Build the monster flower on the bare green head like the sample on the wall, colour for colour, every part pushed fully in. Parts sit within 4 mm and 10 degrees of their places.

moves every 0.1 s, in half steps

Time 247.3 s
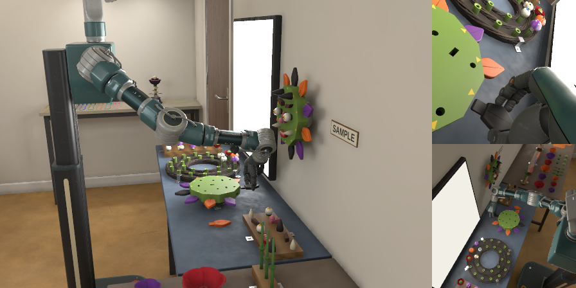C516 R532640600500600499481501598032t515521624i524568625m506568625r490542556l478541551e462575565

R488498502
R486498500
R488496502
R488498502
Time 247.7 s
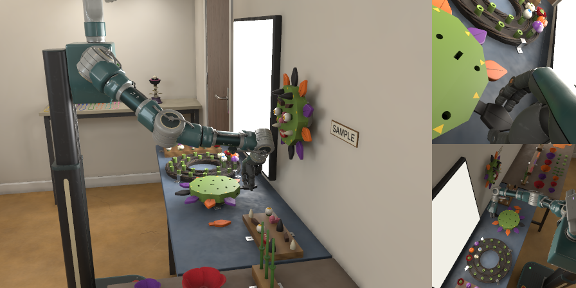C516 R530640600500600499481501598032t515521624i524568625m506568625r490542556l478541551e460576563

R490498500
hold
hold
R496498502
Rt502514497r500501500l500501500
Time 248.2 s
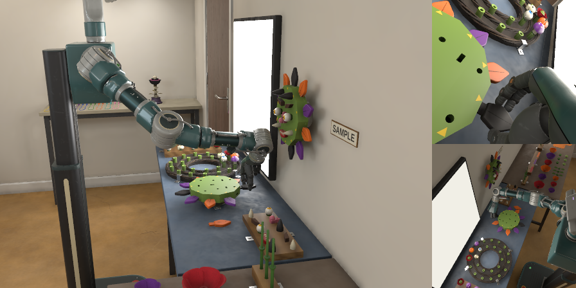C516 R529640600500600499481501598032t515521624i524568625m506568625r490542556l478541551e459576562

hold
R496498500
R488498500
R480498498
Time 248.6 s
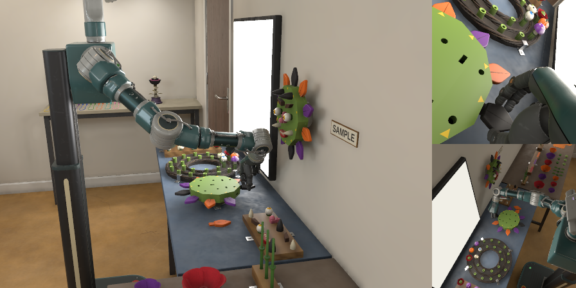C516 R528640599500600499481501598032t516521624i524568625m506567625r490543556l478542551e458577561

R478498498
R482498498
R488498500
R492500502500500502500
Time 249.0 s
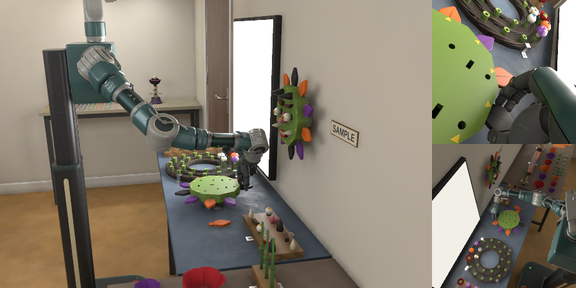C516 R526640599500600499481501598032t515521624i524568625m506567625r490543556l478542551e456578558

hold
hold
Rt502511498i499495499m500496499
R494498500t501504500i500498500m500498500
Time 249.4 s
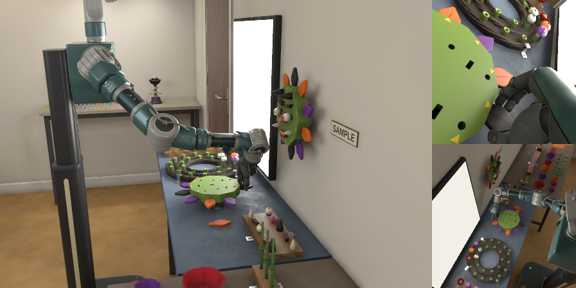C516 R525640599500600500481500598032t515521624i524568625m506568625r490543556l478542551e456578558

Rt500499500i500501500m500501500
Rt500499500i500501500m500501500
Rt500498500i500502500m500502500
Rt500498500i500503500m500502500
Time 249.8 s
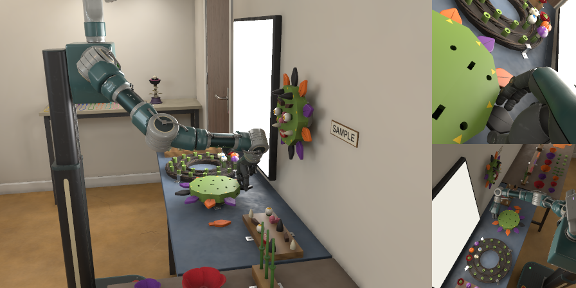C516 R525640598499600499481500598036t515519624i524570625m506570626r490543556l478542551e456578557

R498498502t501495500i500507500m500507500r500499501l500499501
R498496504t500495500i500508500m500508500r500498504l500500503
R498488502t500498500r500499504l500499504
R496478500r500499507l501498506
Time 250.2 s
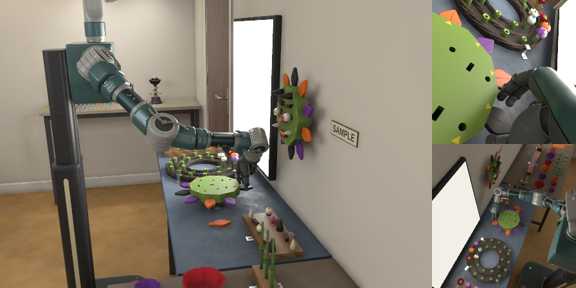C516 R525638599499600499481500598048t515514624i524578625m506578626r490541560l478541554e456578557

R494460498
R488448492r500499505l501499502e496482472
R472446472r500500502l500500502
R452454450r500500502
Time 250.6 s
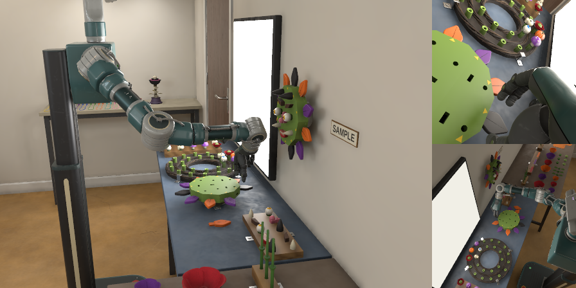C516 R521628594500600499481501598048t515515624i524578625m506578626r490540565l478540558e453575550

R434470426r500500501
R424484410
R428494404l501499501
R442498406
